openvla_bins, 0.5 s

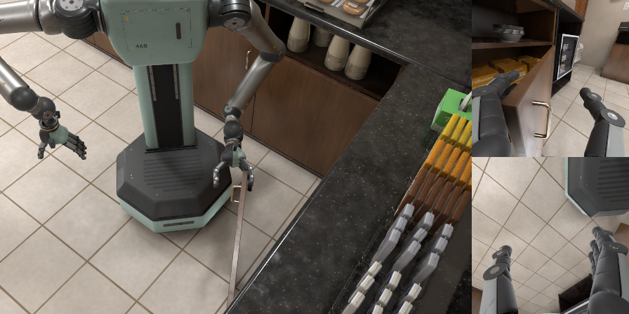R -625 -13 1593, -5 60 80, 99 -10 13, 126, tips 0 -75 145, 23 74 147, 0 74 147, -23 74 147. L -9 93 1555, 0 83 -56, -100 -2 -3, 100, tips 0 59 145, 23 -58 147, 0 -58 146, -23 -58 147. Camera 1915, 5 -61 -79

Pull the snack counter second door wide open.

128 128 128 128 128 128 255 128 128 128 128 128 128 128 128 128 128 128 128 48 116 132 137 147 152 202 128 128 128 128 128 128 128 128 128 128 128 128
